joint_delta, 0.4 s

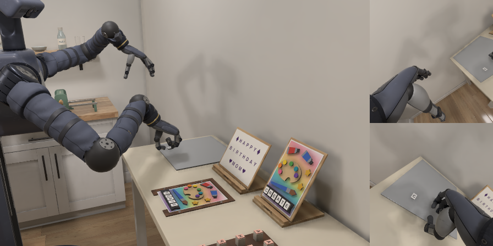R joints 48 36 -59 111 29 -85 57, 541 -123 27, -1 0 -100, 100 5 -1, 10, tips 17 29 107, 17 65 108, 7 43 74, -10 40 66, -22 39 60. L joints 98 49 -71 120 72 -96 67, 498 168 280, 0 0 -100, -100 0 0, 96, tips 15 12 123, 21 -106 124, 4 -106 125, -13 -107 122, -28 -104 102. Torso joints 633. Camera 254 -1282 495, 28 91 -29, 95 -30 -4

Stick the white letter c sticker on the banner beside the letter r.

R519396467416453499513500t500500500i500500500m500500500r500500500l500500500 L500499500500500500501500
